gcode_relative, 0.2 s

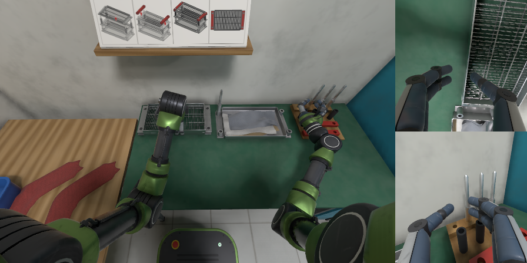R 683 -538 924, 91 -42 0, -42 -91 0, 26, tips 0 -22 146, 12 21 147, -12 21 146. L 574 77 881, 0 0 -100, 100 0 0, 33, tips 0 26 146, 12 -24 146, -12 -25 147. Base. Head 0 55. Camera 106 -2 1518, 57 0 -82, 0 -100 0

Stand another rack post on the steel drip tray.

T1 G91 G1 X17.6 Y-16.6 Z-1.0 A0.0 B0.0 C-0.6 S26.2
T2 G91 G1 X0.0 Y0.0 Z0.0 A0.0 B0.0 C0.0 S33.6
